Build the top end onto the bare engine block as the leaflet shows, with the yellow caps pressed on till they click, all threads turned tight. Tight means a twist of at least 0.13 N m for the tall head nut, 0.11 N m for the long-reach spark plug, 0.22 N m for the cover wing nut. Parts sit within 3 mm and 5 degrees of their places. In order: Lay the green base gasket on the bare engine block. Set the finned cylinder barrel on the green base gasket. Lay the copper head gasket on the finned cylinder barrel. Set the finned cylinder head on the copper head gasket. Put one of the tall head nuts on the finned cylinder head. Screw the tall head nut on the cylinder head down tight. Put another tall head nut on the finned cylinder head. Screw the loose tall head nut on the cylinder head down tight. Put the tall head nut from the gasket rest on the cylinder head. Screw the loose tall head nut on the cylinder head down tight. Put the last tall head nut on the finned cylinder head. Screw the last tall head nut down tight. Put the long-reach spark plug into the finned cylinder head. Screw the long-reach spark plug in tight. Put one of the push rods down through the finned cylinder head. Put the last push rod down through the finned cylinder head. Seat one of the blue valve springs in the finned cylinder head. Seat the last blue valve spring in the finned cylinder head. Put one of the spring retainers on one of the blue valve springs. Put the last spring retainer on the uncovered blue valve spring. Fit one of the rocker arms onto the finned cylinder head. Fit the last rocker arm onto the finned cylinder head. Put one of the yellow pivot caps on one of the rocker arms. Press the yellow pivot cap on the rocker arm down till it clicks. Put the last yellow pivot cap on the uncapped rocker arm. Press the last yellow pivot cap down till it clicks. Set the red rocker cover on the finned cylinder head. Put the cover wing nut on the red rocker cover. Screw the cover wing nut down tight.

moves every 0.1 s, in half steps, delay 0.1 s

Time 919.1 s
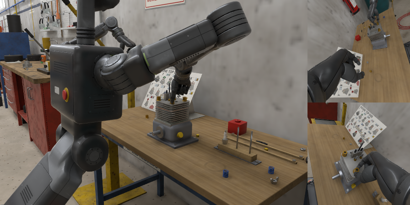C514 R520564531475597506523500597002t515535624i516560625m507544563r490541557l478541551e550490434 L463528619500600500408500540014t516473624i515432625m506456574r490459566l478461560e379516610

R501498498500512500500m500501499r500501499l500501500
R500498497500522500500
R500498497500526500500
R500498497500526500500
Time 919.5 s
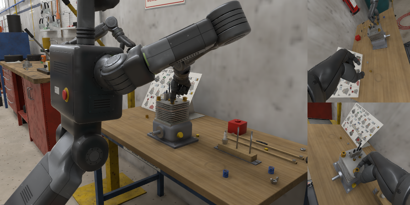C514 R520564531476597508533500594002t515535624i516560625m507545563r490542556l478542551e549490434 L463528619500600500408500540014t516473624i515432625m506456574r490459566l478461560e379516610

R501498498500526500500
R501498498500526500500
R501498498500526500500
R501498498501526498500
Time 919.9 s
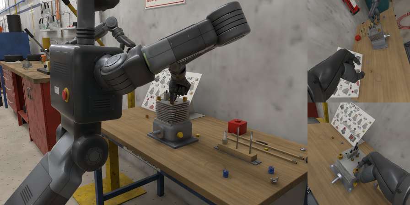C514 R520564531478597513550500587002t514535624i516560625m507545562r490542556l478542551e550490435 L463528619500600500408500540014t516473624i515432625m506456574r490459566l478461560e379516610

R500498497501526498500
R501498498500526500500
R501498498500526500500
R502498497500526500500
